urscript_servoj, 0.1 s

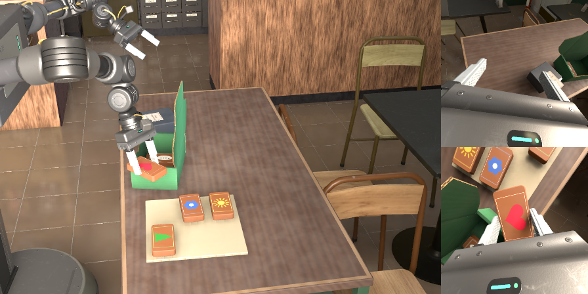R joints 111 25 -123 109 -71 -6 30, 557 -262 983, 26 -21 -94, -63 -78 0, 60. L joints 62 75 -46 139 -59 -29 -64, 517 335 1117, 81 -27 -51, -37 -93 -9, 110. Torso joints 758. Base. Camera 742 -1604 1824, 2 86 -50, 100 -2 0
servoj([1.9459, 0.4347, -2.1534, 1.8970, -1.2403, -0.1073, 0.5160]) # right
rq_move(116) # right
servoj([1.0796, 1.3148, -0.7965, 2.4342, -1.0300, -0.5143, -1.1182]) # left
rq_move(0) # left
set_torso([0.758])
set_base([0.000, 0.000, 0.0000])

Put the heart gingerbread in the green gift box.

servoj([1.9399, 0.3984, -2.1277, 1.9092, -1.2141, -0.1207, 0.4137]) # right
rq_move(122) # right
set_base([0.000, 0.000, -0.0002])
